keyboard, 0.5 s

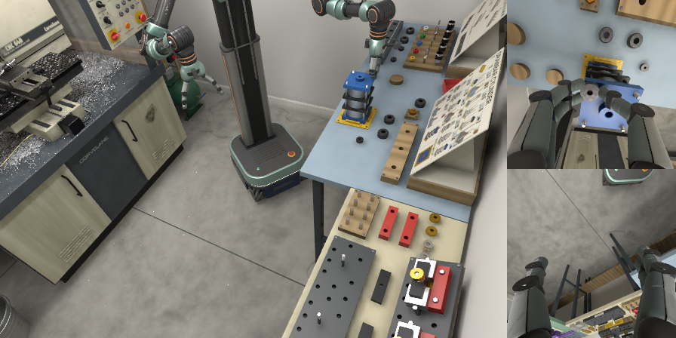R -315 769 1083, 7 99 -10, 91 -2 42, 126, tips 0 -75 146, 12 74 147, -12 74 147. L 350 820 1183, 0 100 1, -39 0 -92, 18, tips 0 18 145, 12 -17 146, -12 -18 146. Base. Camera 1866, -11 74 66, 99 15 0

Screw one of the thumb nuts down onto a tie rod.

L> a1 f1 w2 e60 x14 thumb 0 5 2 index 0 -3 1 middle 0 -4 1
